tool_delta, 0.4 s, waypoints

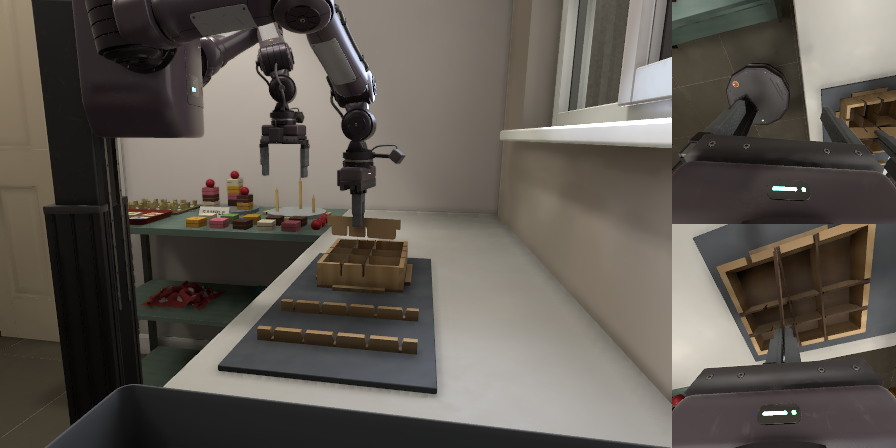R 50 184 967, 0 100 0, -36 0 -93, 2. L -136 92 1174, -1 100 0, 89 0 -46, 110. Base. Camera 301, 0 19 98, 100 0 0

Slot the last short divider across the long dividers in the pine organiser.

R509473515501500481498 L500500500 B500500500
